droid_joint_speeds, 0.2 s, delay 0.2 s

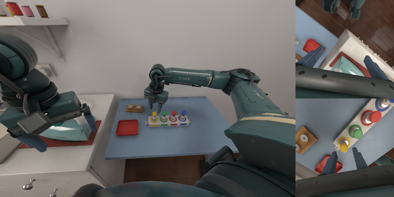R joints 87 59 -86 110 -92 92 110, 434 -265 120, 1 -1 -100, -86 -51 0, 41. L joints 104 30 -80 117 -71 100 -91, 343 75 247, 0 0 -100, 0 100 0, 110. Torso joints 352. Base. Camera 105 -41 494, 70 -38 -61, -48 -88 0

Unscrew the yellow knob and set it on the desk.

[-0.10, -0.01, -0.05, -0.03, -0.09, -0.11, -0.01, 0.62, 0.00, 0.00, 0.00, 0.00, 0.00, 0.00, 0.00, 0.00, 0.000, 0.000, 0.000, 0.00]
